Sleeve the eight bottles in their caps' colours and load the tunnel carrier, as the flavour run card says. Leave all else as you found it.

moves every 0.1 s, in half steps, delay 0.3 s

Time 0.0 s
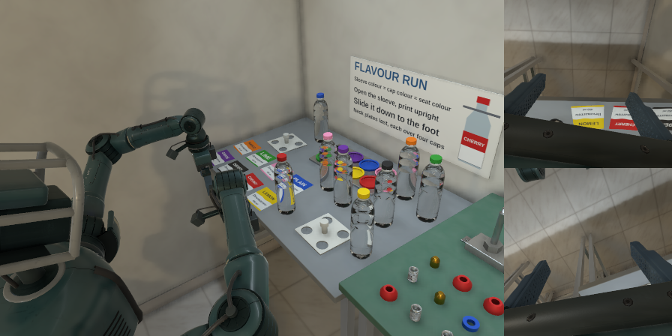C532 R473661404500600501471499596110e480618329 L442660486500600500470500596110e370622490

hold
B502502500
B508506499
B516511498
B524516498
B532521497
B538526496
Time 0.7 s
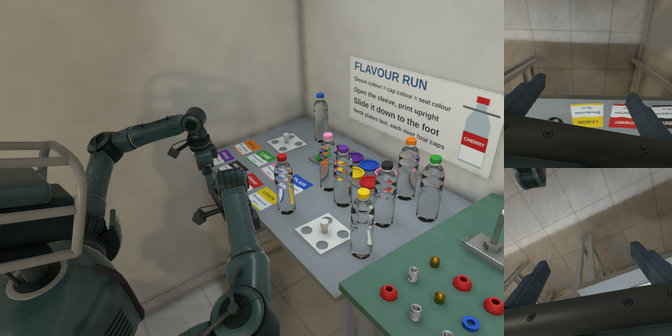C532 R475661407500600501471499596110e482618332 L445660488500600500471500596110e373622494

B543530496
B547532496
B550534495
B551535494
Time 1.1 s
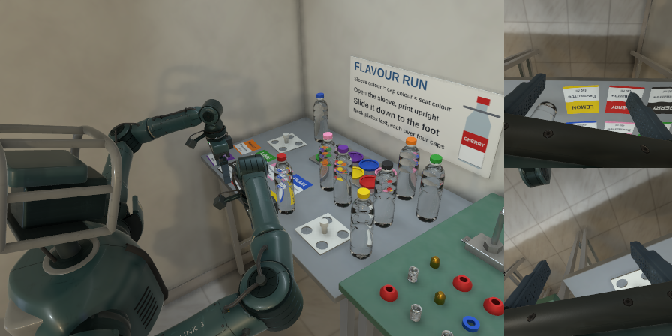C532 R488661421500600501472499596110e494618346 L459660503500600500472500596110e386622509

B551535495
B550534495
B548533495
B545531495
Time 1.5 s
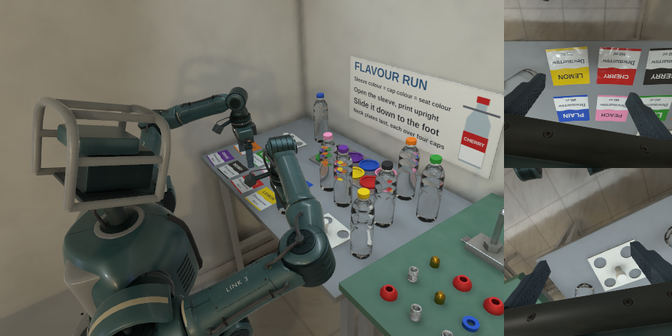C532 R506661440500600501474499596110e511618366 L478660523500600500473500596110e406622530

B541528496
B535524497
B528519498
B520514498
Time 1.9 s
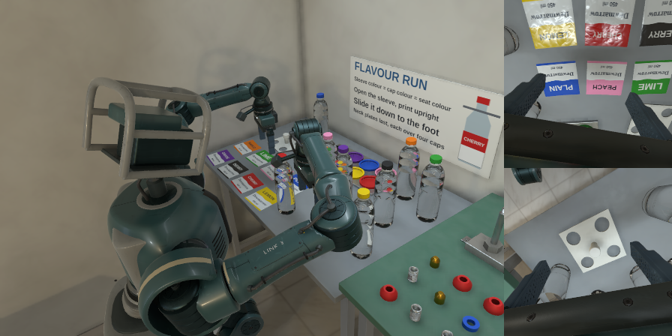C532 R521661456500600501475499597110e523618379 L494660539500600500474500597110e420622544

B513509498
hold
hold
hold
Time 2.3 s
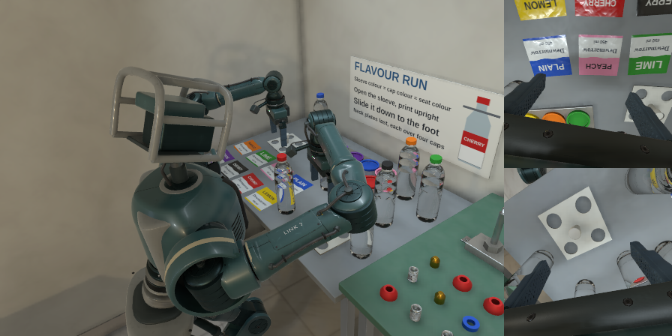C532 R531661466500600501476499597110e534618391 L504660549500600500475500597110e432622557

hold
hold
hold
hold
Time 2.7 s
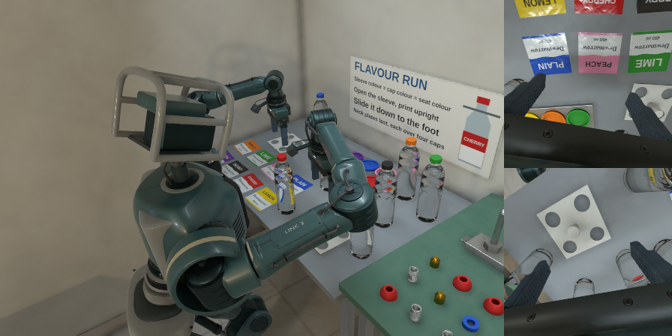C532 R531661466500600501476499597110e534618391 L504660549500600500475500597110e432622557

R502498510511506502500 L512496518511498494500
R507496521524512507460 L527490539524496487460
R513490534541520512460 L547476568540494475460
R520482545554528515460 L564462590554494466462
R525466548563534519460 L570440599563496460500
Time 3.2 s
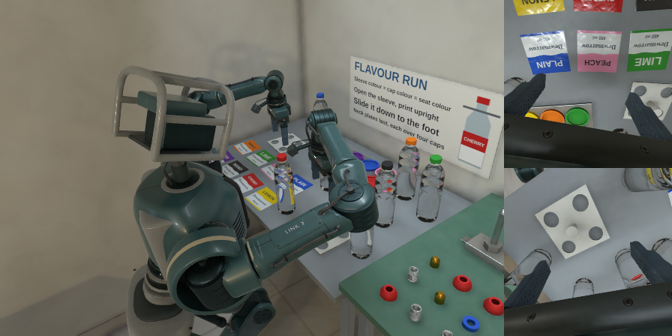C532 R531661467499600507479493597109e535620389 L506660551503600505474496596109e433622557

R530452543568536522463 L572420599566498457500
R536438533569536524500 L572398587568502457500
R542426522569536526500 L569382571570508456500
R544414507571534526500 L562368550571512458500
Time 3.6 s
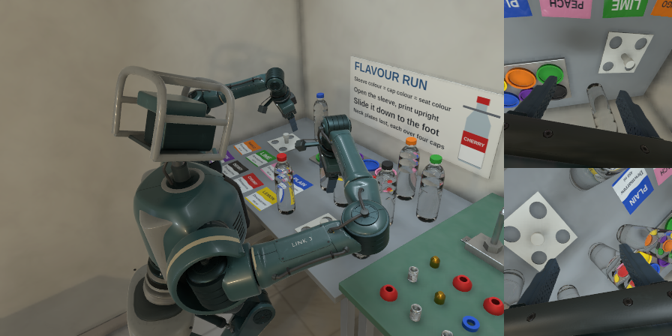C532 R536655477492588548503452588073e539629376 L520650571526586544466465587073e434620557

R547402492573532523500 L558356531571516460500
R549392471574528519500 L554350505572520464500
R549384453576524512500 L548350484572522466500
R546380429577520504500e477552429 L542352458573524470500
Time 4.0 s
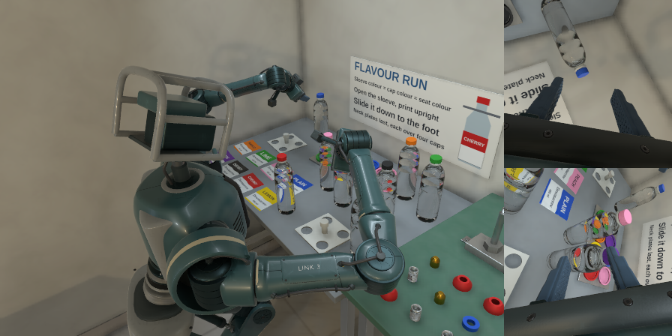C532 R545637480497550587535419548050e539641361 L534624585550541576455438564066e435619556

R538376410577520496500 L539360434574528474500
R526376392575520488500 L536370408573532478500
R510384383570516481500e468558456 L532390393570532483500
R495398382562514474500e470578482 L532416381565534490500
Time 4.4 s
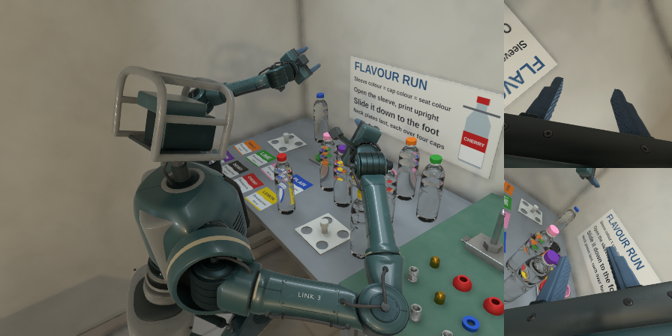C532 R556612467511495599545411491050e534652346 L544592580566486574447422533066e437618556

R482416389556514474500e470602523 L529442377561534497500e507488494
R467424393551512473500 L528464373556536502500e507484494
R451430386551508469500 L528484363551540509500
R438440382548502467500 L529508357547544517500
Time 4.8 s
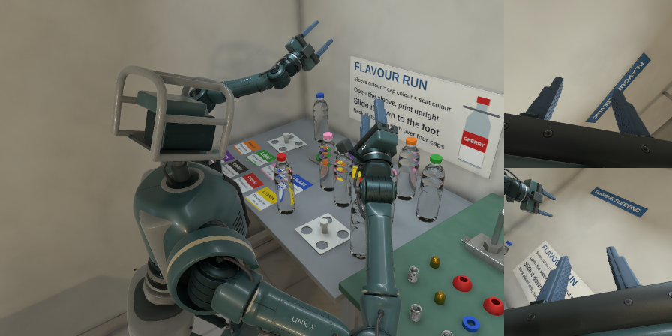C532 R557590444518451585532421448050e529663340 L550571560576452544444418508066e439617556

R421450382549488471500 L525532349542550526500
R412460386546472478500 L519554342538554535500
R426474403538452494500 L504570346533556540500
R446482422528436506500 L485580352530558543500
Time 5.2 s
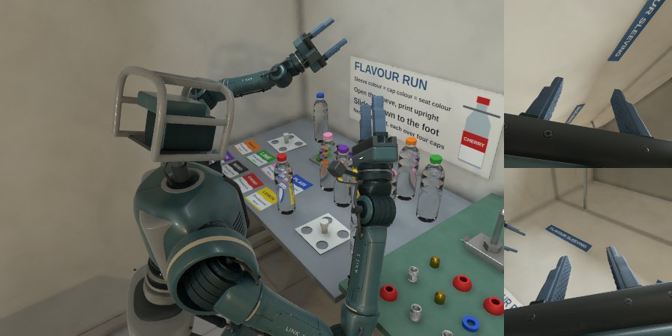C532 R546574416506418557513444418050e520690366 L558568526587451493451413490066e442613554

R469486433522428516500 L462586363532558544500e519492494
R488488437517426523500 L445586379537556539500e522496495
R500492433518424525500 L436590403546552531500
R503496428522426524500 L436588430555548519500
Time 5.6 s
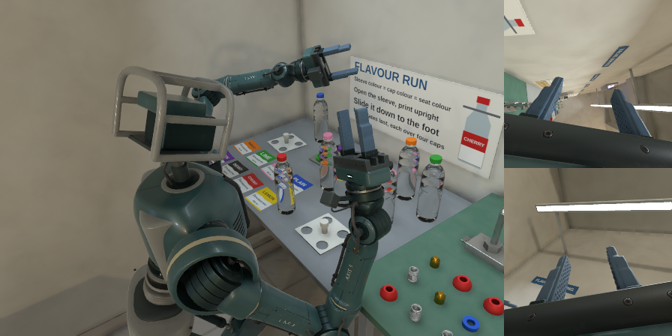C532 R532569395489406532545467417050e516694376 L558584493584485447473405484066e446610552

R508498425523430522500 L445590465565538507500
R509500428522438518500 L459590499571528499500
R507500447519456512500 L471586529577520496500
R505502464514472507500 L484582561579510497500e487468486
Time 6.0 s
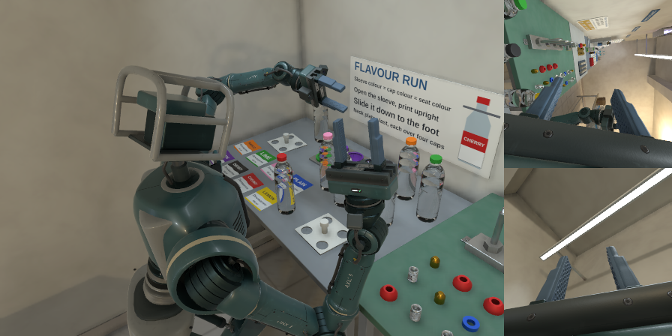C532 R533568380494401513587489453050e514695375 L545603474559526423481412456066e450608551

R503502483 L495572593577496498500e479468486
R501500496 L499558619573484499500e476480493
R500498502500500500500 L501540637568474502500e480498502
L500524635556468502500e490512508
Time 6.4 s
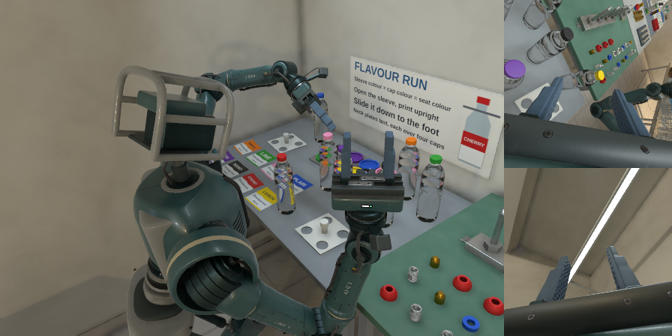C532 R534569370500400500598500480050e514696376 L540622482552565444473450418066e447602549

R500500500 L498512605539470500500e494516510
L496504568524478499500
L498502529
hold
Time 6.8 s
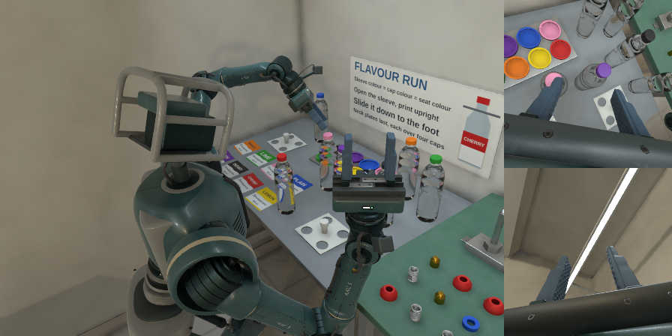C532 R534568370500400500598500481050e514696376 L539630510557582489491493401066e444604550

L500500500
L500500500
hold
L502502500
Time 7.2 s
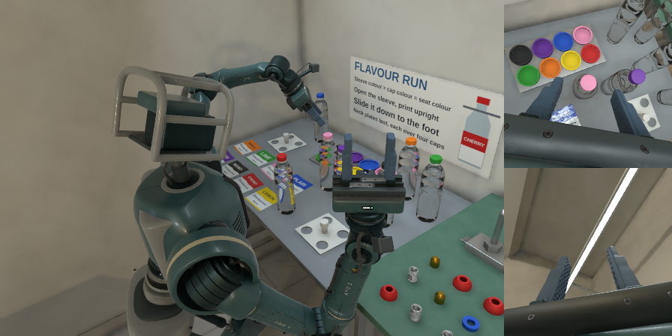C532 R534568370500400500598500481050e514696376 L539630516557582499498500400066e443604550

L500508500
L500518498
L500528498
L500536500
L500538500
L500530500
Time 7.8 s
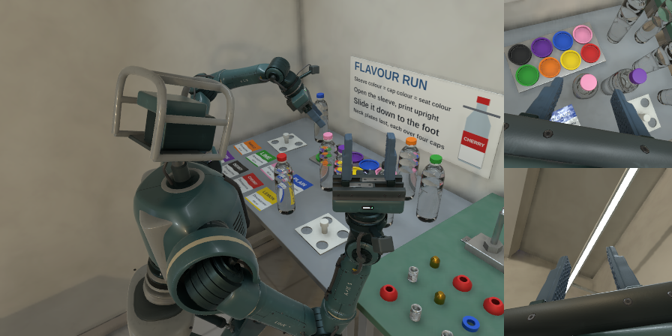C532 R534568370500400500598500481050e514696376 L539633516558582499498500400066e443606551

L500522500
hold
hold
hold
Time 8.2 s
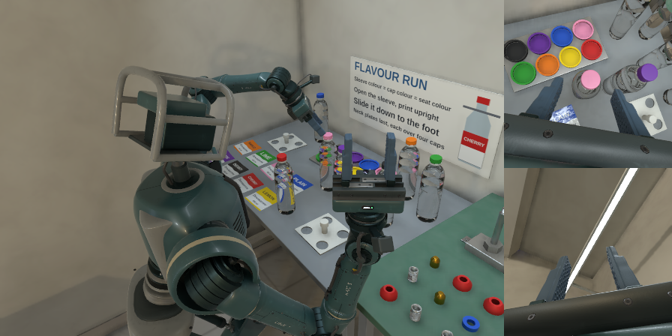C532 R534568370500400500598500481050e514696376 L539640516557582499498500400066e443608552

hold
L500500500
R500498502
R504494509497498503500
R507490521493496506500
R509484531490494508500
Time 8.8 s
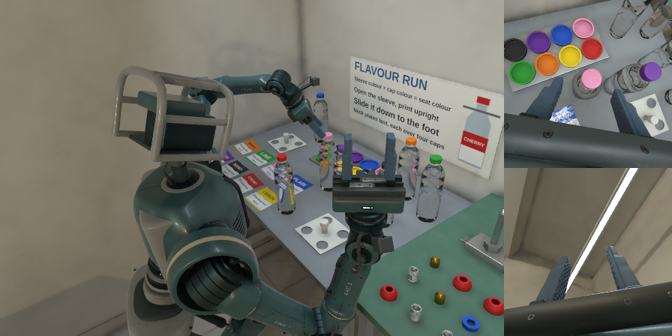C532 R534568370500400500598500481050e514696376 L539641516557582499498500400066e443608552

R513478542486494511500
R519478549485494514500
R522480555483494516500
R524482556483496518500e523462427
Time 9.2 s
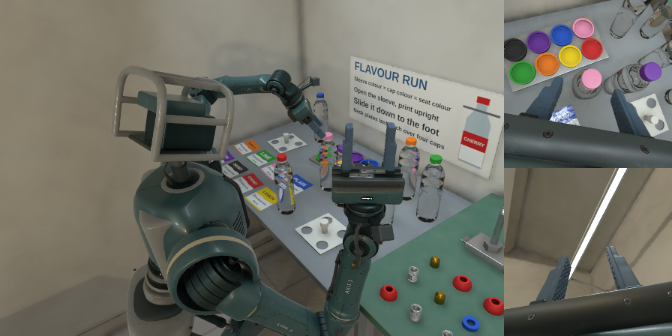C532 R536565376506400508599504484050e517693369 L539641516557582499498500400066e443608552

R527488549488500519500e521454416
R524494538492502518500e514448411
R524498527496504517500e509442408
R521504514501508514500e501436408
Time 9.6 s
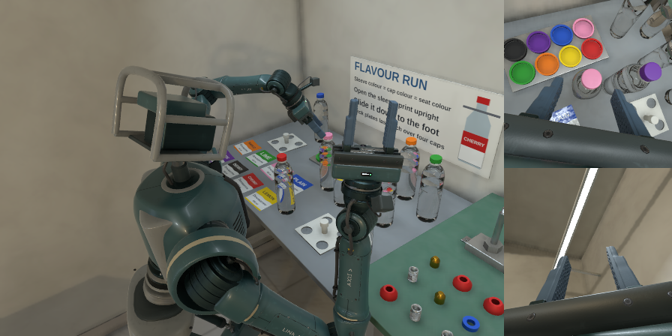C532 R541561388518403519598515486050e522685355 L539641516557582499498500400066e443609552

R516508497506510507500e493436409
R506508482510508500500e485432411
R500510469511508496500e476434417
R491512459512506489500e467436423
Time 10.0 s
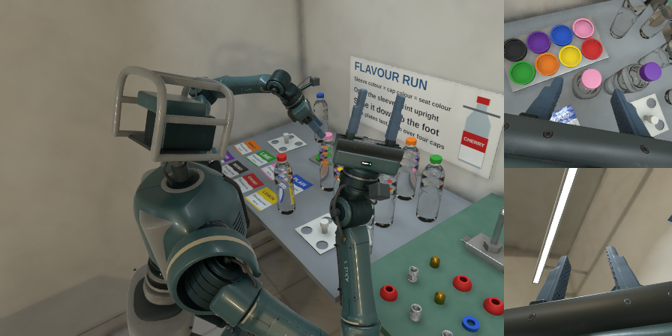C532 R546561391528406517595524480050e523672335 L539641516557582499498500400066e443608552

R482514455513504485500e463440430
R476512454513502483500e460446439
R471512453510500479500e461454451
R470514455508498480500e460462457
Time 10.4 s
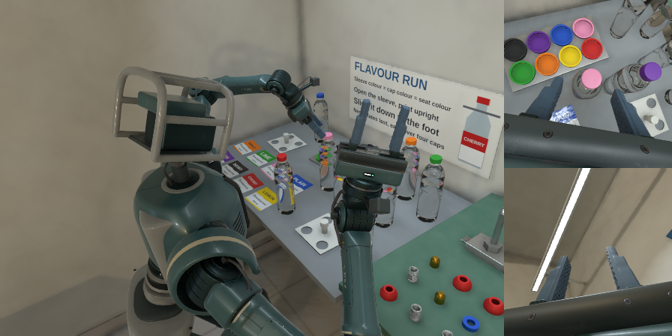C532 R544564383521403507596519478050e516658318 L539641516557582499498500400066e443609552

R471514461506496482500e464466465
R475510469503496485500e470474476
R480508476501498487500e475484481
R487506486500500492500e485490489
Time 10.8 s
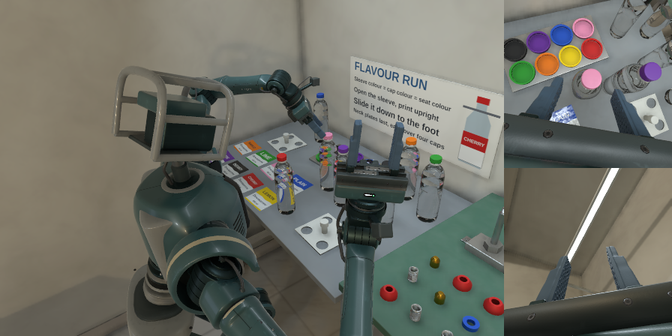C532 R538567374508400501597508479050e509651310 L539641516557582499498500400066e443608552

R492504493501500496500e492494493
hold
hold
hold
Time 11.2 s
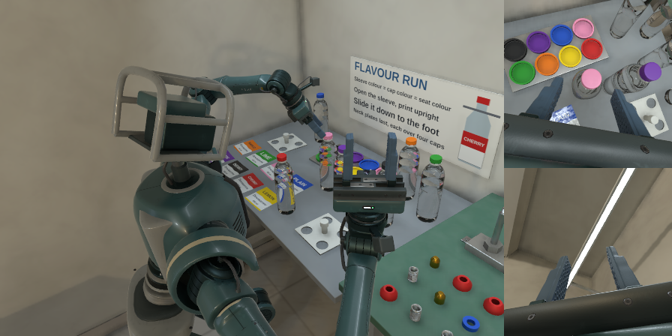C532 R534568370500400500598500480050e503647305 L539641516557582499498500400066e443608552

L504506499
L508510498500498500480
L516518499
L522524497
L524528497
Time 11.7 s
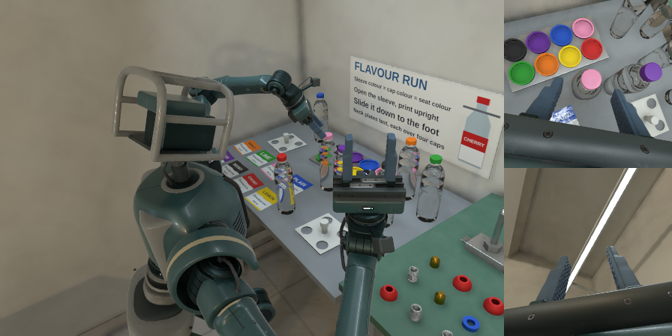C532 R534568370500400500598500481050e503647305 L540642516557582499498500400066e443608552

L523526495
L518518496
L510512498
L506506499
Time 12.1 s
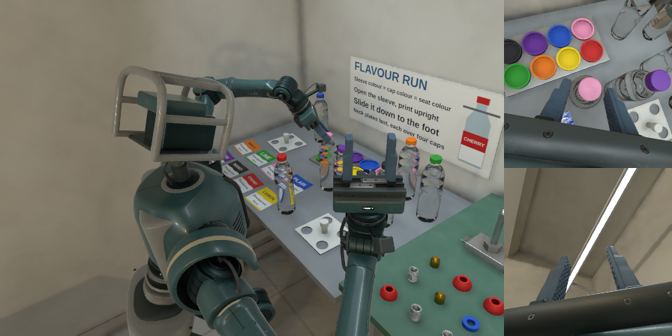C532 R534568370500400500598500481050e503647305 L545647515557582499499500400046e448608551

hold
L500500500
L498500500500500502460
L500500500500500502460
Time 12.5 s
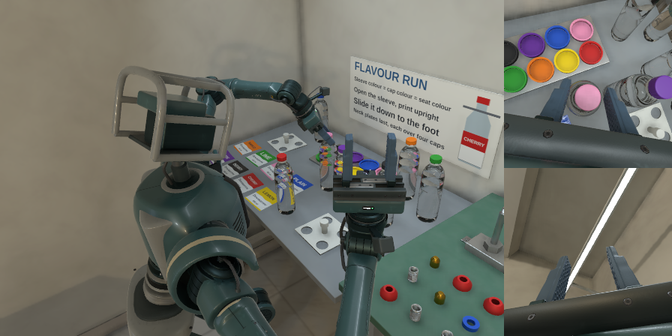C532 R534568370500400500598500481050e503647305 L546649515557582499499500400046e449608551

L500500500500500500460
L500500500500500500464
hold
hold
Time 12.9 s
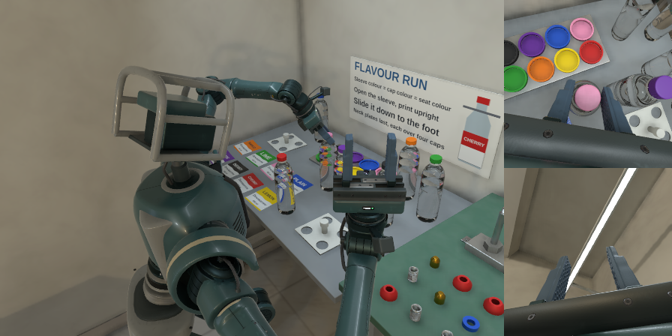C532 R534568370500400500598500481050e503647305 L546649515557582499499500400031e449608551

hold
L500494500
L500488500e497490497
L504476501e499486494
L513468503e505486493
L526466507
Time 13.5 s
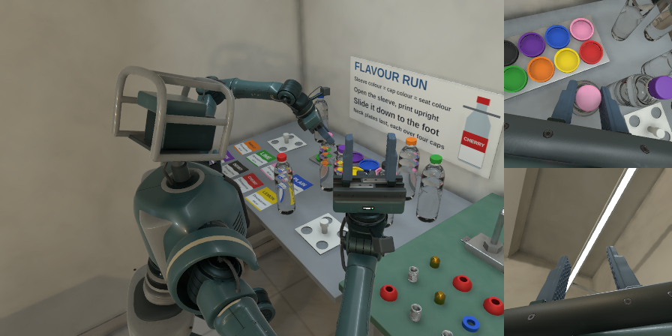C532 R534568370500400500598500481050e503647305 L546649515556583499499500400030e449607551

L543466509
L563474507502500498500
L578484502
L586492492500500498500
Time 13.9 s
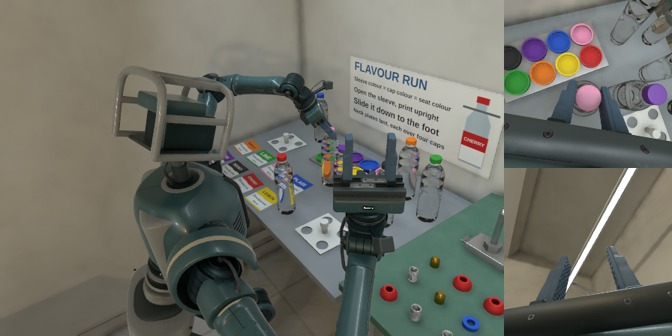C532 R534568370500400500598500481050e503647305 L550643516556583499499500400030e453604548

L588496483e574488455
R500500500 L577498477e568490455
L562496476e555496460
L543496483
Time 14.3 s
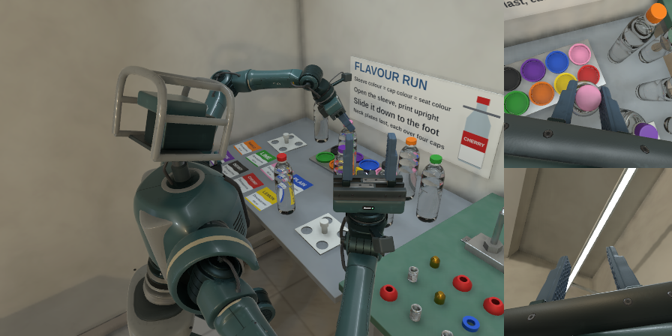C532 R534568370500400500598500481050e503647305 L568640516557582499499500400030e469601540

L528496488
hold
L502496498
hold
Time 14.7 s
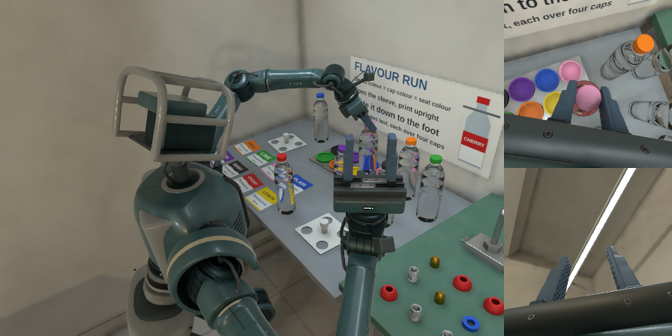C532 R535568370500400500598500481050e504647305 L580641512557582499499500400030e478601533

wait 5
L498496500
hold
hold
hold
L507496503
L514496509
L526498517
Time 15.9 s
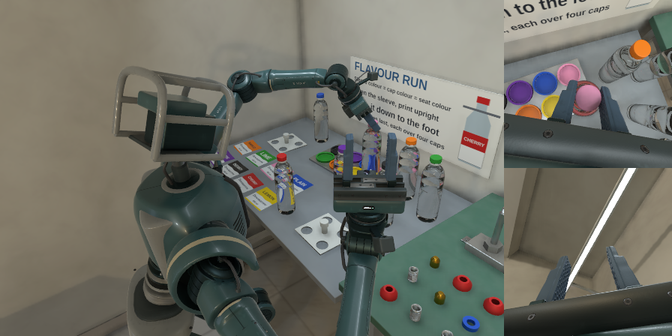C532 R534568370500400500598500481050e504647305 L581640512557582499499500400030e478601533

L538498523
L544498525
L547496527
L545496527
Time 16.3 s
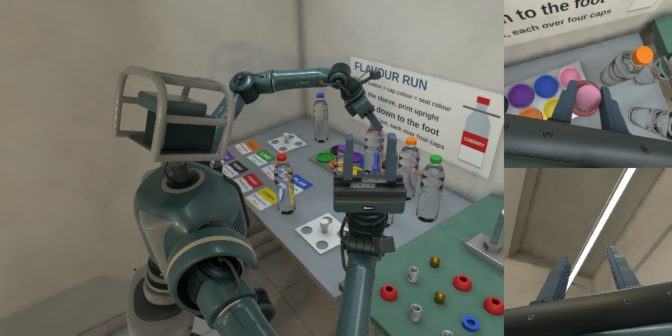C532 R534568370500400500598500481050e504647305 L586640515557582499499500400030e483603531

L540500524
L529506518
L517512511
L507516505
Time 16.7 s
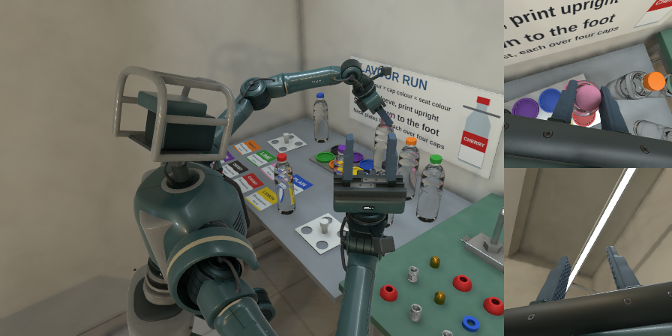C532 R534568370500400500598500481050e504647305 L596641520557582499499500400030e492608524

L502518502
L498518500
L498514500
L498510500500502500500
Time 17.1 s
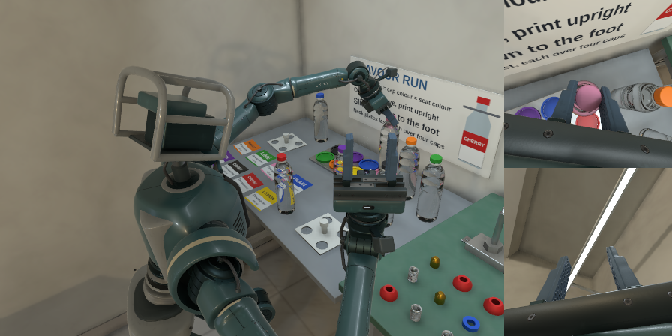C532 R534568370500400500598500481050e504647305 L599644523557582500499500400030e494611523

L500508498
hold
hold
L500504500498500500516
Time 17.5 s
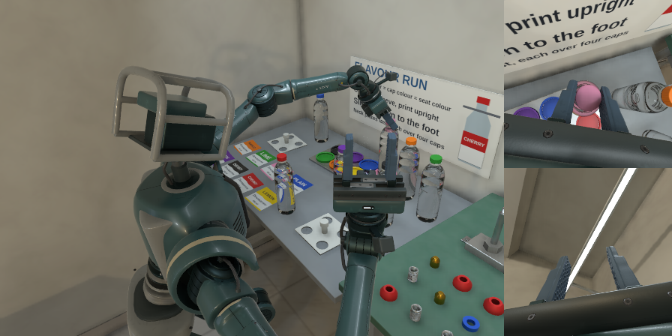C532 R534568370500400500598500481050e504647305 L599647523557582499498500400030e493611524

L500500498
L498490500
L494480499
L487470499
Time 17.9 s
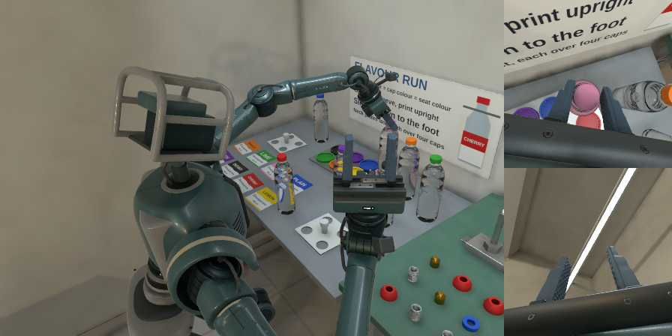C532 R534568370500400500598500481050e504647305 L599647523557582499498500400044e493612524

L479462498500500500520
L462456494
L444458486
L426462477e437456538
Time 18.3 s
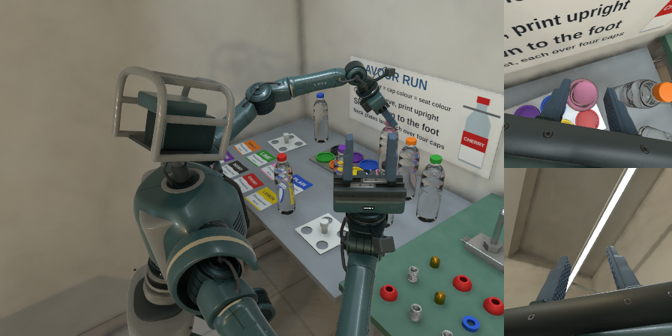C532 R534568370500400500598500481050e504647305 L596640522557582499498500400055e491608525

L415466467
L411468458500500502500
L411472450
L416480440
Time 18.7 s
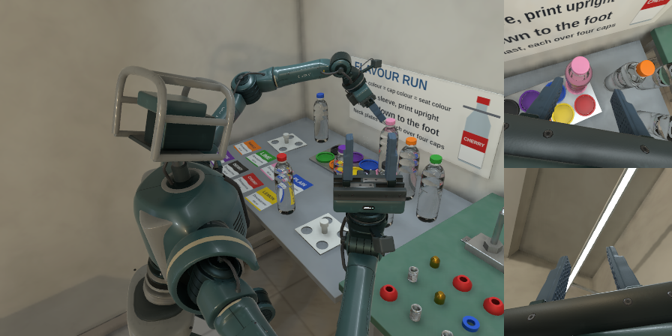C532 R534568370500400500598500481050e504647305 L581632517558582499498500400066e477600533

L419494438
L423514439
L428532442e464490512
L438544452e472494510
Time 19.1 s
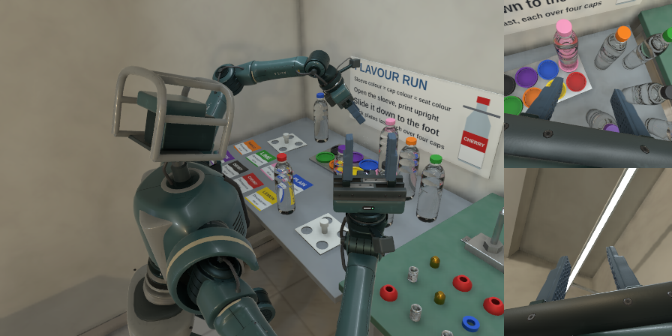C532 R534568370500400500598500481050e504647305 L563627505558582499498500400066e465595538

L451548463e481502508
L468540476
L481528486
L490514494
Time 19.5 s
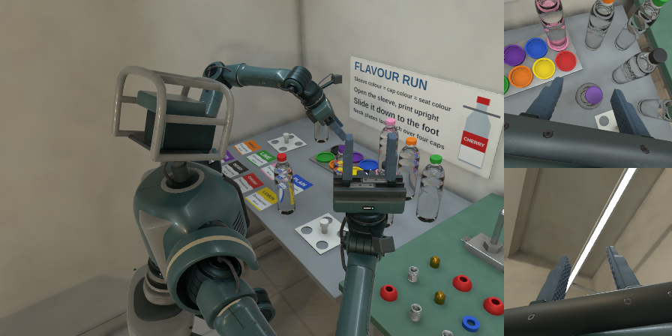C532 R534568370500400500598500481050e504647305 L549636494557582499498500400066e459594540

L498506498
hold
L500500500
hold
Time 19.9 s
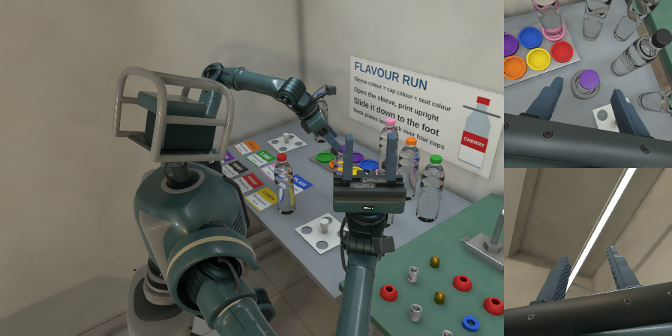C532 R534568370500400500598500481050e504647305 L547640492557582499498500400066e458595541

L504504499
L508510498500500500480
L516520499
L520526500
L522530499
